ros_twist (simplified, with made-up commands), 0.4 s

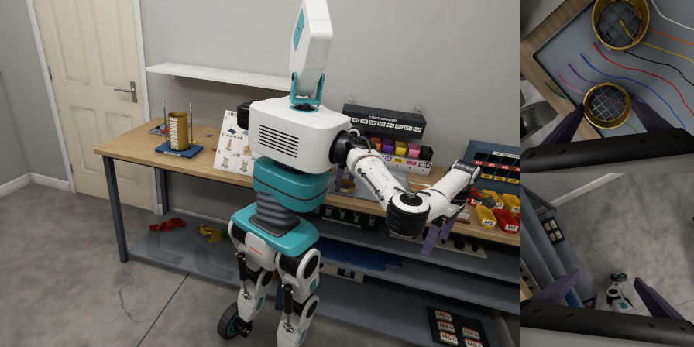R 130 -522 113, 0 0 -100, -99 13 0, 128. L 418 -62 26, 0 0 -100, 100 -8 0, 104. Base. Camera -881 -594 750, 69 56 -46, 65 -75 7

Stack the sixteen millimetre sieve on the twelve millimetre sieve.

right_twist: {linear: {x: 0.000, y: 0.000, z: 0.000}, angular: {x: 0.00, y: 0.00, z: 0.00}}
right_gripper: {position: 0.128}
left_twist: {linear: {x: 0.000, y: 0.000, z: 0.093}, angular: {x: 0.00, y: 0.00, z: 0.00}}
left_gripper: {position: 0.093}
cmd_vel: {linear: {x: 0.000, y: 0.000}, angular: {z: 0.000}}
